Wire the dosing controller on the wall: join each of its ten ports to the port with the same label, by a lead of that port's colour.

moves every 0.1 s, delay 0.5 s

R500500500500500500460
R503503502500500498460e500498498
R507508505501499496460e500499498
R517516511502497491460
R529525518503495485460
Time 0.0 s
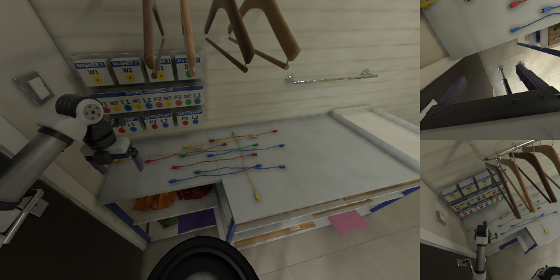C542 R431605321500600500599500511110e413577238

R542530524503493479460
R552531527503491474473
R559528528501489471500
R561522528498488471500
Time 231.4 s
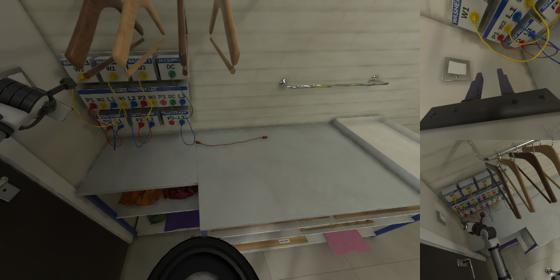C542 R372562359442541570564577508032e417563227

R548548504500494491500
R557538509501493489500
R561530511501492487500e493520530
R564525512501491487500e492516538
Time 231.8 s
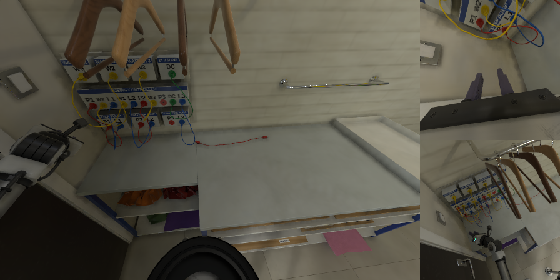C542 R376590346442542570565576508032e418580215

R564523513501491487500e493517545
R565522515502491486500e496522552
R565522515503491486500e500523556
R565522514503492487500e504523557
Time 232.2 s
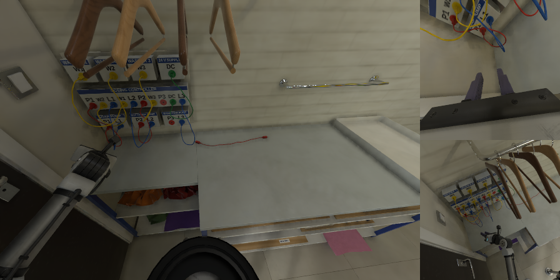C542 R395610347443548566572568514032e417594218

R565521514503492488500e509524559
R565521514504492487500e516527560
R566521515504492487500e521528560
R565521517504492487500e527528559
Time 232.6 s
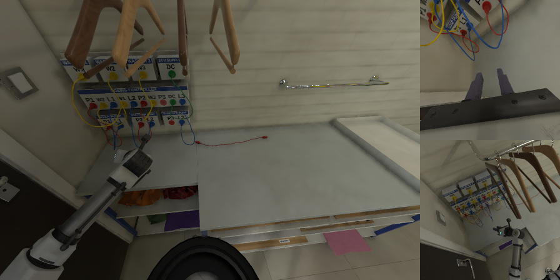C542 R422620352444557561581552525032e414602236

R564521520505492488500e533527557
R559521528506492488500e538525553
R553520537506492488500e539521549
R541517548505493489500e537513543
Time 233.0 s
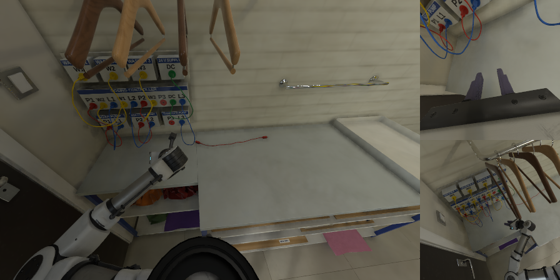C542 R446628357448563558585537536032e418613261

R529514557505495491500e533505538
R515509560504496494500e526498531
R504506556503498496500e519493525
R497502542
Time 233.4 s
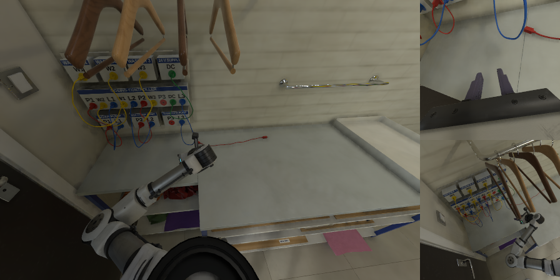C542 R476638367454568556585516550032e431624285

R496501527
R497499514
hold
hold
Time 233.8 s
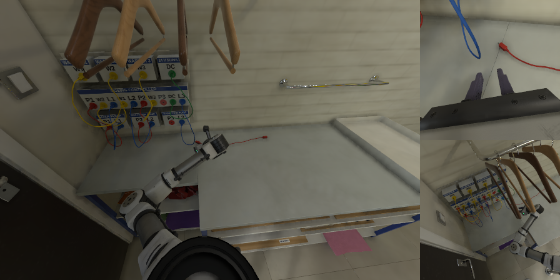C542 R489644388457571556581502558032e445627302

hold
R498505503500498500500
R497511507500495500500
R495511516500490500500
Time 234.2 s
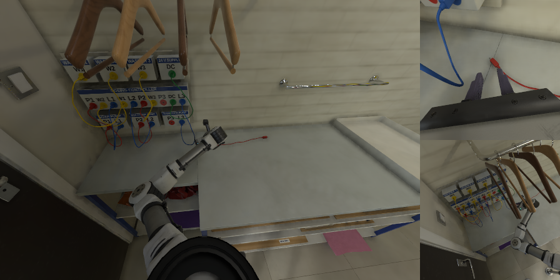C542 R489646401458571557581500559032e449625307

R493508524500487500500
R493510523500489500500
R495515517500494500500
R497514509e505500503
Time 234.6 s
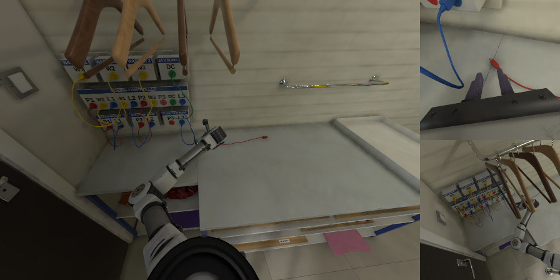C542 R488646402458571557580500560032e449625307

R499510503501499500500
R500505500
hold
hold
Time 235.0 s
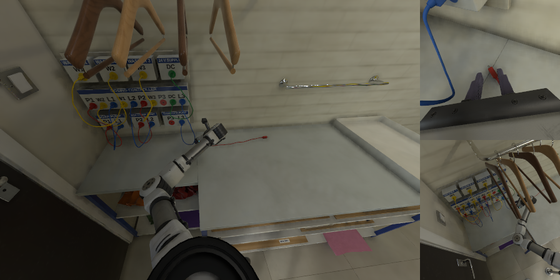C542 R486651410450571549570500571032e457624313

hold
R500500500500500500468
hold
hold
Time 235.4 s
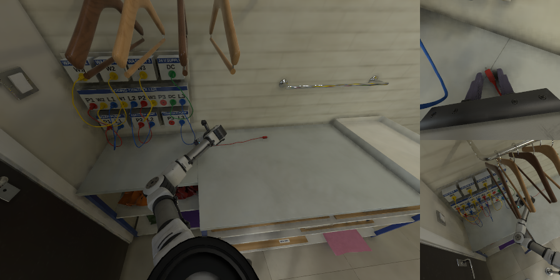C542 R485655412448570549568500573032e458625314

hold
hold
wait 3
R500496499
R500490498
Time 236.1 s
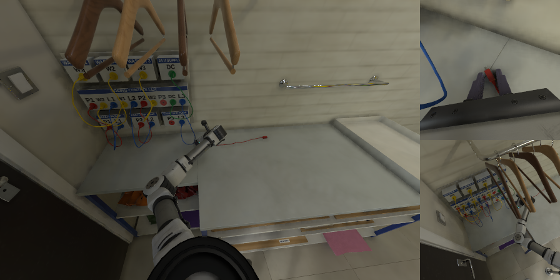C542 R485655412448570549568500573020e458625314

R501484488500501500500
R503480472500502500500
R505481456500504500500e478505481
R506485445499508500500e472508472
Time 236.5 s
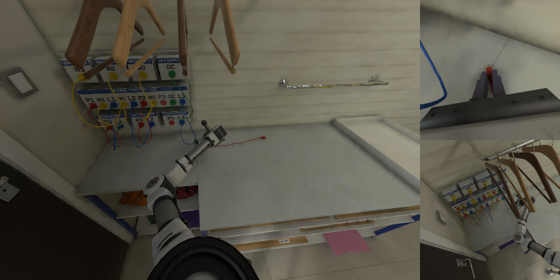C542 R485655412448570549568500573012e459625314

R502488439499511500500e468511463
R495490437499514500500e465512454
R482489442499515500500e461508445
R467488450499515500500e459503434
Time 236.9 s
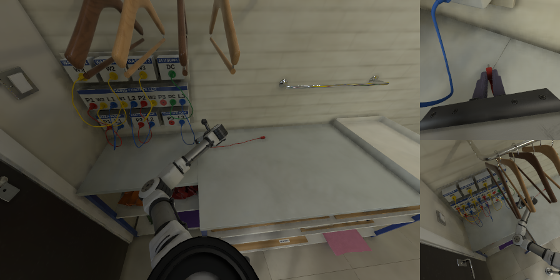C542 R486650406449570550570500572012e455625311

R454488462499515500500e461497427
R445487474500515500500e466493423
R444485491500516500500e474488436
R447481512500516500500e481482460
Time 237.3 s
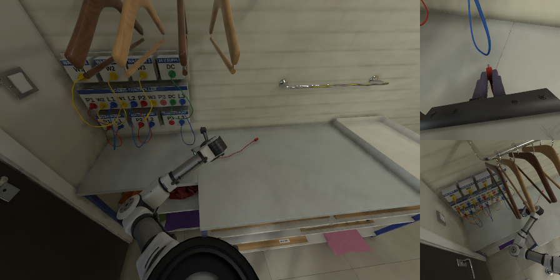C542 R487643382458570557580499560012e442629297

R459479533500515500500e488478492
R475479550500515500500e493476520
R488481560500513500500e498476539
R493484565501509500500e503477547
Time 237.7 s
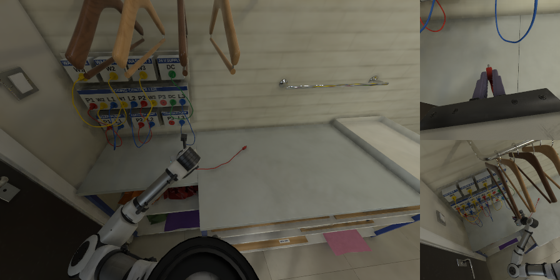C542 R466638365473570566592500539012e427629268

R495487563501505500500e508480547
R496492556e511483544
R497496544e511488534
R497499530e509493523
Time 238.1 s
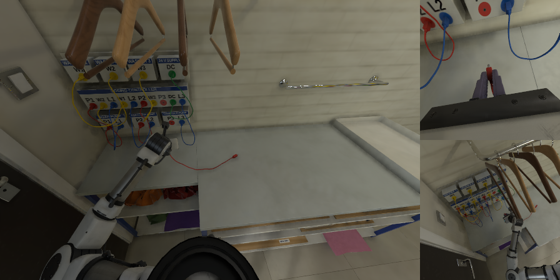C542 R452629381488571569599500517012e421620262

R499500517e506497513
R500501507e502498505
Re500500500
hold
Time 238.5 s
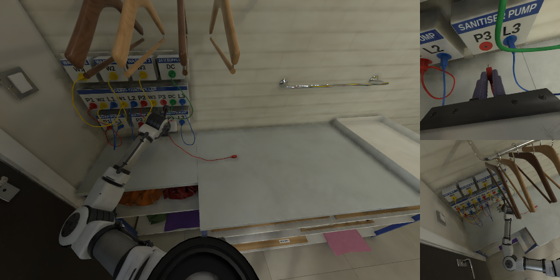C542 R449625405493571570599500510012e423611281

hold
R500499505
R500498511
R501499513
